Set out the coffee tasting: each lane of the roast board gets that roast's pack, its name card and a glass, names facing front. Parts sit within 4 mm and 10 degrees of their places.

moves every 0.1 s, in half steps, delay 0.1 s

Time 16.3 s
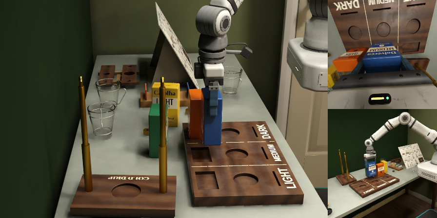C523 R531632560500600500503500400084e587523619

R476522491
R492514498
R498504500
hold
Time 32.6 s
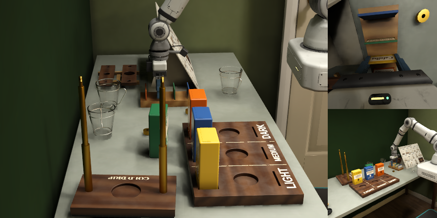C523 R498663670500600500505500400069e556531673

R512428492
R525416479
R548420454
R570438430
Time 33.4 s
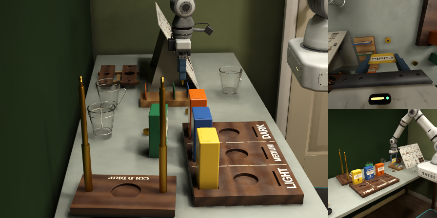C523 R519639648499600501505501400069e575509663

R577496394
R574500392
R572504388
R568506386
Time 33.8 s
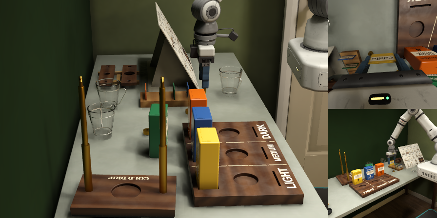C523 R535638625500600500504500400069e584505651

R564508386
R562510384
R558510382
R554512380
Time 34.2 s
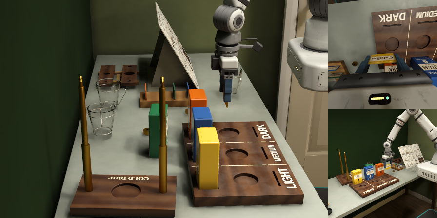C523 R549640600500600500504501400069e591506638

R550512380
R548514377498502500500
R544514375
R542516375
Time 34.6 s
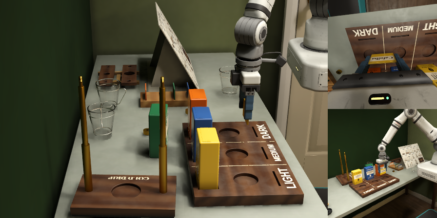C523 R560642574500600500503500400069e597511623

R538516375
R534518375
R528520375
R524522381
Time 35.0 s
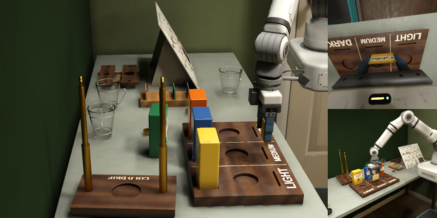C523 R568646547500600500503500400069e601522609

R517524397
R511526418
R504526448
R501526474
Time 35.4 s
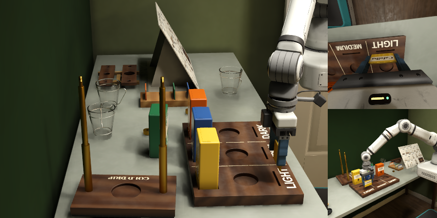C523 R571651527500600500503500400069e604538597

R500516490
R500506498
hold
hold
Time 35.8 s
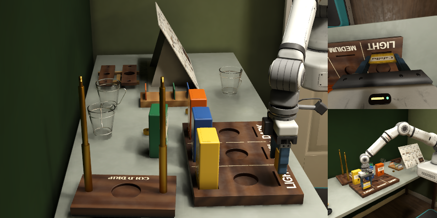C523 R571654525500600500503500400069e604542594

hold
R498510504
R498518506
R498520504
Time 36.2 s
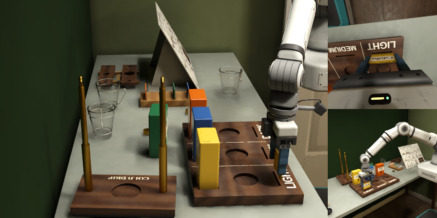C523 R571656525500600500503500400069e603543594

R500514502
R500514500
R500514500
R500510500
